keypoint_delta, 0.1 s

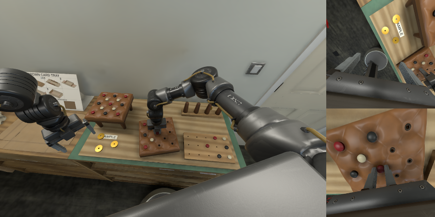R -38 665 377, 0 100 0, 99 0 12, 22. L -367 462 223, 0 100 0, 71 0 70, 110. Base. Head -16 49. Camera 746, 0 75 66, 100 0 0

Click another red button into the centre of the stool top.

R500506500522500503479500498 B500500500
